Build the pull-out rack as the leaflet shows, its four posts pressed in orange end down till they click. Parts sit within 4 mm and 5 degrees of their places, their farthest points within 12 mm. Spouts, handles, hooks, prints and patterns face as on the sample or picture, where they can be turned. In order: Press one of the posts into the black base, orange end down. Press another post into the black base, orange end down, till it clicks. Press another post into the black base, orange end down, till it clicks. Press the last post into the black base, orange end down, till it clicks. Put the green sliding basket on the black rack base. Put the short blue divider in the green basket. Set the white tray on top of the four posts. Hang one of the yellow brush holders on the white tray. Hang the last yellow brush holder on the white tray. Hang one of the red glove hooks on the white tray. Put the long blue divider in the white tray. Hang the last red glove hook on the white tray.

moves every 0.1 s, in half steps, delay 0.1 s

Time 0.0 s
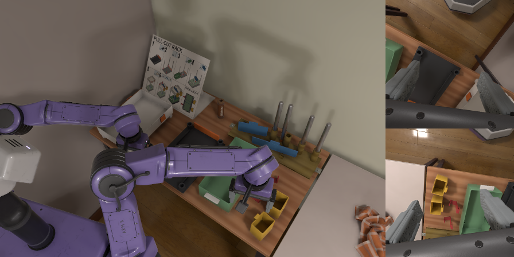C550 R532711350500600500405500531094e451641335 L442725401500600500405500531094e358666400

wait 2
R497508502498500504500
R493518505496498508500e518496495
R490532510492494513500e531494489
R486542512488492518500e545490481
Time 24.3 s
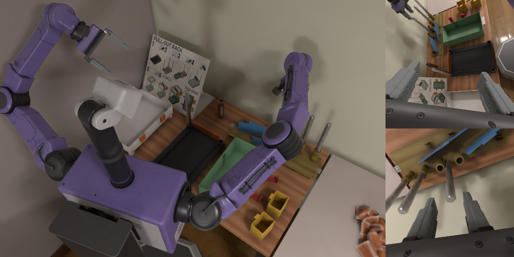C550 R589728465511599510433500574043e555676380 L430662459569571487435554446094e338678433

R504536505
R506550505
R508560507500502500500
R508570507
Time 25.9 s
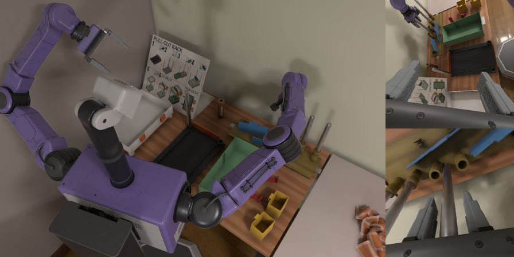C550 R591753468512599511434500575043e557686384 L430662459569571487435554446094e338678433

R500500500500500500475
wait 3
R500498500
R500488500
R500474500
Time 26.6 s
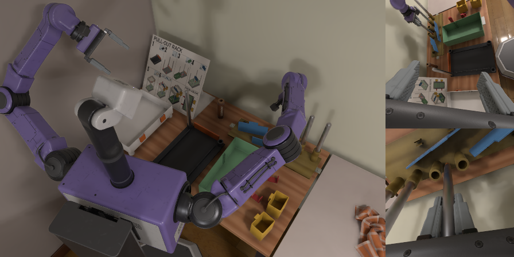C550 R591753468512599511434500575018e557686384 L430662459569571487435554446094e338678433

R500444500
R499422498
R499406498
R499410498
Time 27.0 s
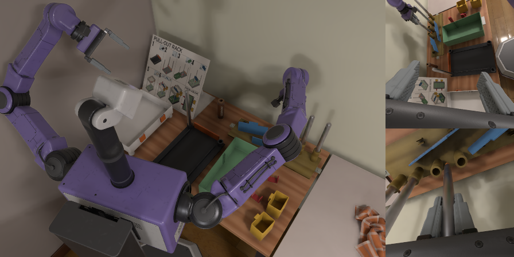C550 R591747468512599511434500575018e556683383 L430662459569571487435554446094e338678433

R500428500
R500452500
R500476500
hold
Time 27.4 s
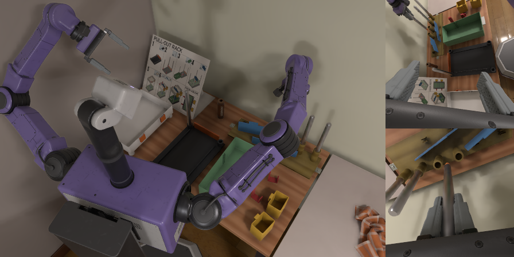C550 R591732468512599511434500575018e554679384 L430662459569571487435554446094e338678433

R500496500
hold
hold
R486498495
R468496491
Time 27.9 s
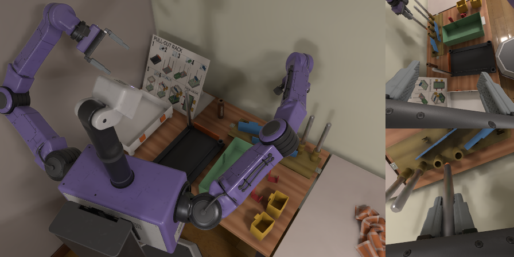C550 R591731468512599511434500575018e554678384 L430662459569571487435554446094e338678433

R435490483e510468460
R408484476500502500500e509460451
R385480469e505454446
R373480467e497454450
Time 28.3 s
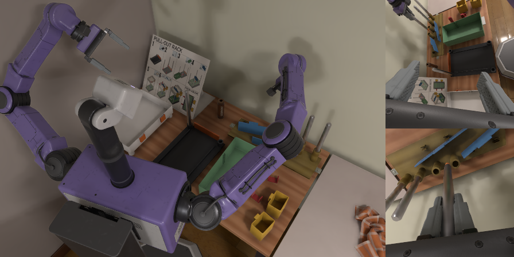C550 R582730466512599511434500575018e555674378 L430662459569571487435554446094e338678433

R369482465498502501500e491454457
R371482467e485456466
R371486467498504501500e481458474
R371490467e476462481
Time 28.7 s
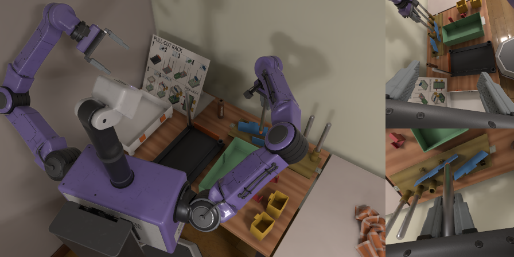C550 R561726460513599511435500576018e554666370 L430662459569571487435554446094e338678433

R368498466498504501500e472462486
R368502466e468464491
R369508468498504501500e464464499
R371514467500504500500e461466504
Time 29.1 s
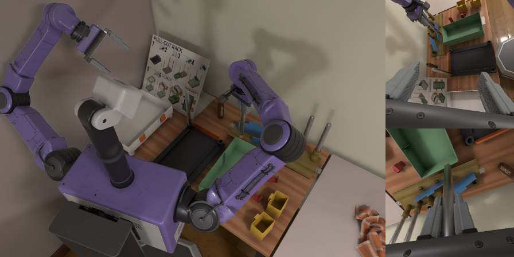C550 R538725454513599510437500577018e549659367 L430662459569571487435554446094e338678433

R369516468500504500500e456466511
R369518468501504502500e452468516
R369516471500504503500e445470521
R370518472e439472525
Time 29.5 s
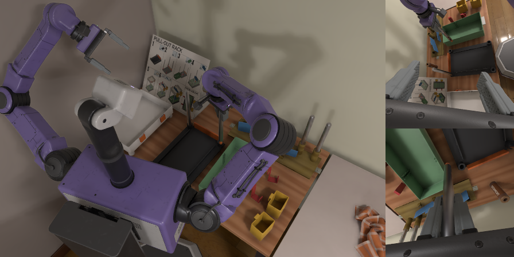C550 R519728449514599510438501579018e542653369 L430662459569571487435554446094e338678433

R368516476498502501500e433474530
R367514479e428476534
R366512480e423480534
R367512482e419484535
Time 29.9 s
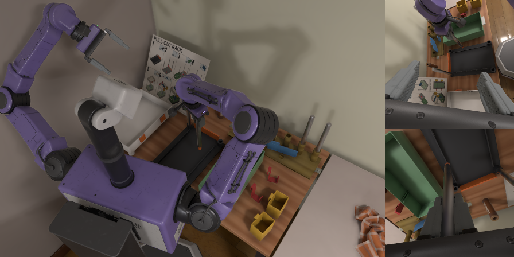C550 R496731444513599510440500580018e531648374 L430662459569571487435554446094e338678433

R365510483e415490533
R366510485e412494533
R365510483e409500532
R366512485501500502500e408504531
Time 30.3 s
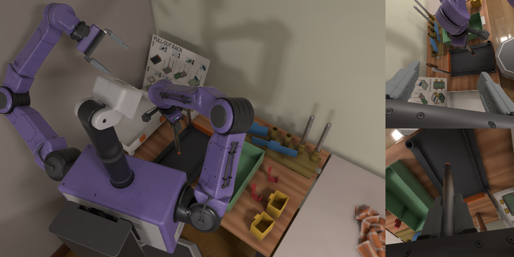C550 R473733441513599509440501580018e516646379 L430662459569571487435554446094e338678433

R374514484e410508527
R386516487e418512524
R410522490e433514520
R435528493e449516518
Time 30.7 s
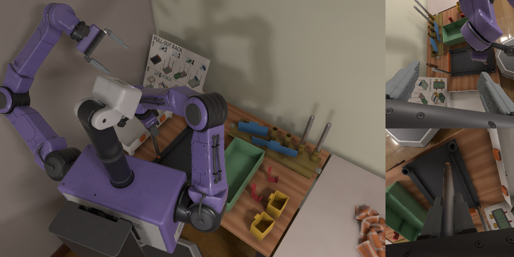C550 R448736438514599510440501580018e500647384 L430662459569571487435554446094e338678433

R465534496e469514515
R484534499
R497528500
R500520500
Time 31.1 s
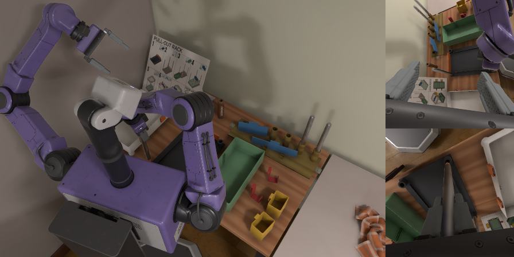C550 R440741437513599510440500580018e493649387 L430662459569571487435554446094e338678433

hold
R500504500
hold
hold
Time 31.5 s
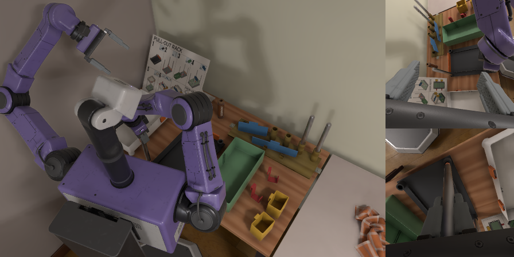C550 R440744437513599510440500580018e492650388 L430662459569571487435554446094e338678433

R503502500
R503504500
R503512500
R501518502
R501524502e499512516
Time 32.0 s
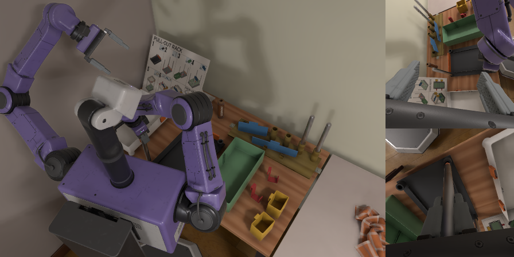C550 R440745437513599510440500580018e492650388 L430662459569571487435554446094e338678433

R501526502e504516519
R502528499e507518522
R500528500e505518521
R500528500e505518521
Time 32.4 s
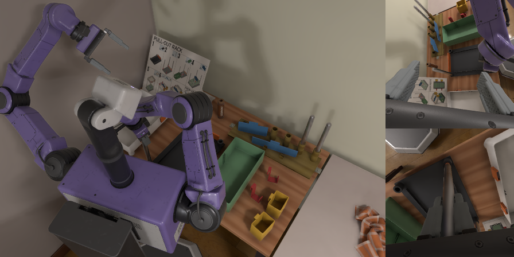C550 R440749437513599510440500580018e493652391 L430662459569571487435554446094e338678433

R500528500e504518522
R500526500e505518521
R502530499e504520519
Re502516513
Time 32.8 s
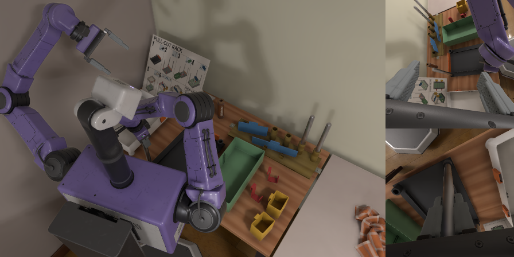C550 R440752437513599510440500580018e494655394 L430662458569571487435554447094e337678433

hold
hold
hold
R500520500
R500510500
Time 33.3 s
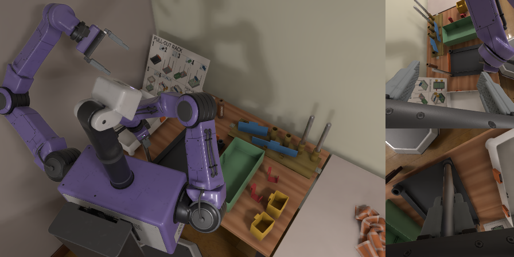C550 R440752437513599510440500580018e495656395 L430662458569571487435554447094e338678433

R500500500
R502492499
R502490499
hold
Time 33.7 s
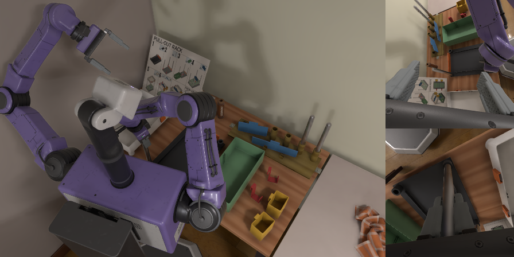C550 R440752437513599510440500580018e495655394 L430662459569571487435554446094e338678433

hold
hold
hold
R498498501
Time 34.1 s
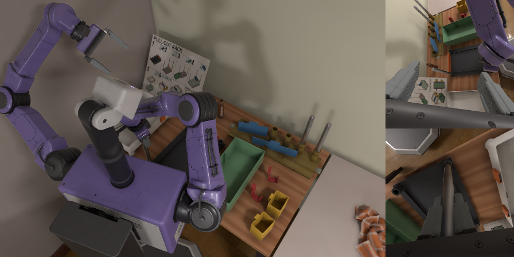C550 R440751437512599509440500580018e496655394 L430662459569571487435554446094e338678433

R500502500
R500504500
R502506499
hold
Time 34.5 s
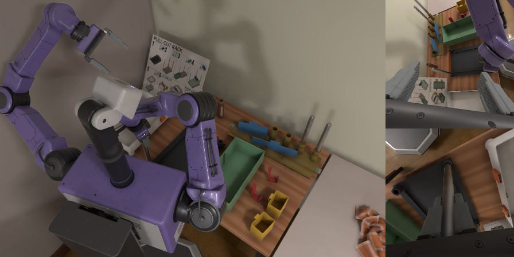C550 R440752437512599509440500580018e495655394 L430662459569571487435554446094e338678433

R503502500500500500525
hold
R500500500
hold
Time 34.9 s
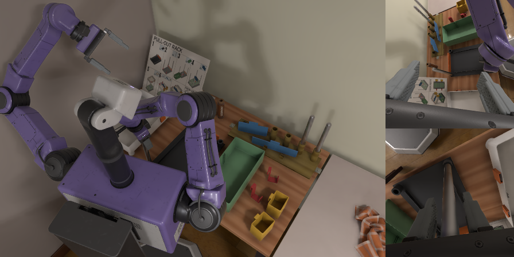C550 R440752437513599509440500580043e495655394 L430662459569571487435554446094e338678433

R499498498
R499488498
R498474497e505494494
R494446495e509486486
